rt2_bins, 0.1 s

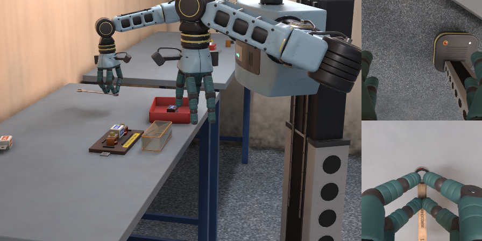R 430 -525 930, -6 4 -100, 62 78 0, 2, tips 18 -9 129, 19 9 130, -19 7 130, -19 -6 130. L 362 358 1106, 0 0 -100, 0 -100 0, 112, tips 19 66 131, 19 -66 131, -19 -66 131, -19 66 131. Base. Camera 686 1547 1466, -23 -93 -30, -97 24 0

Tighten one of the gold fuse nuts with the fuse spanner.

0 132 143 129 129 128 171 255 128 128 128 128 128 127 128 128 127 128 129 127 128 128 128 128 128 128 0 128 128 128 128 128 128 128 128 128 128 128 128 128 128 128
